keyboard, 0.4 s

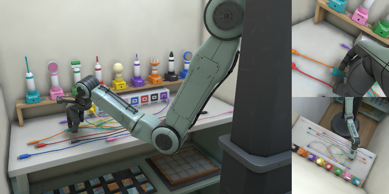R -322 507 970, -17 98 -8, -42 0 91, 3, tips 22 38 129, 25 69 132, 8 53 78, -13 49 70. Base. Camera 533, -1 35 94, 100 2 0

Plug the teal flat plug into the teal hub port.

> d1 r26 s3 x3 thumb 0 -2 1 index 0 1 1 middle 0 1 -2 ring 0 2 -1
